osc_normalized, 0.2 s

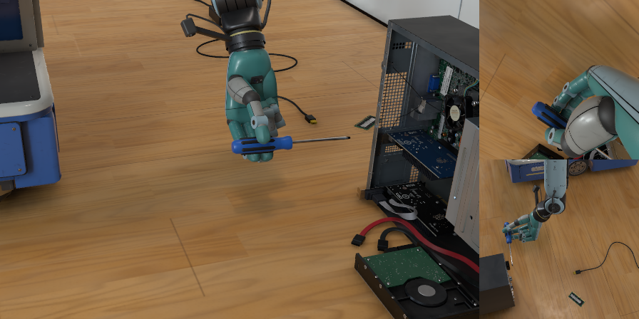R 417 576 104, 95 2 -31, -31 -1 -95, 18, tips 19 39 147, 28 74 149, 7 75 148, -12 51 67, -26 50 61. Camera 1283 237 573, -83 29 -47, 32 95 3

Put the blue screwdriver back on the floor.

[-0.034, -0.024, -0.010, 0.003, 0.206, -0.001, 0.94, 0.000, 0.000, 0.000, 0.000, 0.000, 0.000, 0.000, 0.000, 0.000, 0.000, 0.000, 0.000, 0.000, 0.000, 0.000]
